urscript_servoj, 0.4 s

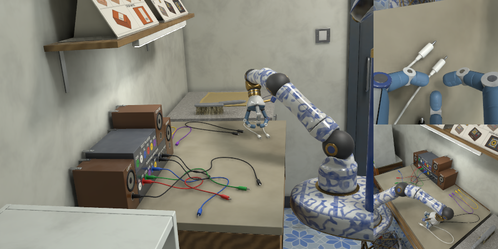R joints 25 50 -44 62 37 113 -112, 416 -290 43, -18 51 -84, 67 69 28, 24, tips 0 -20 133, 18 10 132, -17 10 133. Torso joints 381. Base. Camera 28 1589 687, 35 -89 -30, -94 -34 -8
servoj([0.4351, 0.8656, -0.7658, 1.0739, 0.6433, 1.9674, -1.9610])
rq_move(212)
set_thumb([0.000, -0.020, 0.133])
set_index([0.018, 0.010, 0.132])
set_middle([-0.017, 0.010, 0.133])
set_torso([0.381])
set_base([0.000, 0.000, 0.0000])

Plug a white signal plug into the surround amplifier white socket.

servoj([0.4170, 0.8533, -0.7687, 1.1098, 0.6385, 1.9463, -1.9630])
rq_move(211)
set_middle([-0.017, 0.011, 0.133])
set_base([0.000, 0.000, 0.0001])
